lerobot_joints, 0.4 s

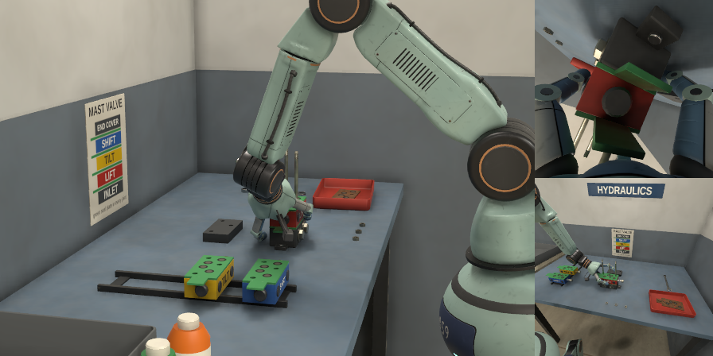R joints 27 31 119 -81 54 67, 269 -395 58, -30 -79 -53, 93 -37 2, 99, tips 0 -59 147, 49 29 147, -49 29 146. Torso joints 199. Base. Camera 583 1232 505, -17 -96 -22, -98 17 0
{"j1.pos": 27.0, "j2.pos": 31.4, "j3.pos": 118.9, "j4.pos": -80.9, "j5.pos": 53.8, "j6.pos": 66.8, "grip.pos": 70, "thumb_x.pos": 0.0, "thumb_y.pos": -59.3, "thumb_z.pos": 146.5, "index_x.pos": 48.7, "index_y.pos": 28.7, "index_z.pos": 146.8, "middle_x.pos": -49.0, "middle_y.pos": 28.8, "middle_z.pos": 146.1, "t1.pos": 198.8, "forward.pos": 0.0, "left.pos": 0.0, "turn_left.pos": 0.0}

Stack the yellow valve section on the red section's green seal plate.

{"j1.pos": 27.1, "j2.pos": 29.3, "j3.pos": 120.0, "j4.pos": -80.2, "j5.pos": 53.9, "j6.pos": 65.5, "grip.pos": 69, "thumb_x.pos": 0.0, "thumb_y.pos": -56.6, "thumb_z.pos": 146.6, "index_x.pos": 49.7, "index_y.pos": 28.7, "index_z.pos": 146.8, "middle_x.pos": -48.9, "middle_y.pos": 28.6, "middle_z.pos": 146.2, "t1.pos": 198.8, "forward.pos": -0.1, "left.pos": 0.1, "turn_left.pos": 0.0}
